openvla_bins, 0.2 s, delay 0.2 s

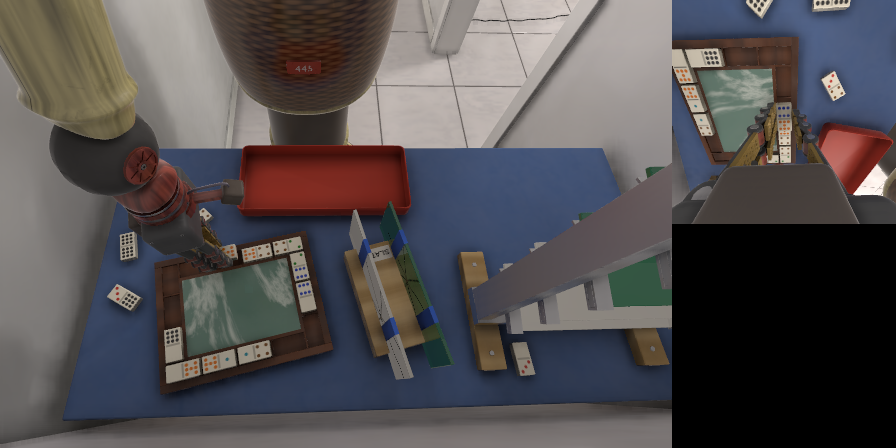R -196 45 574, 3 40 92, -26 -88 39, 24. Base. Camera 1374, 4 -41 -91

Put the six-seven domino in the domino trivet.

128 129 130 128 128 128 28 128 128 128
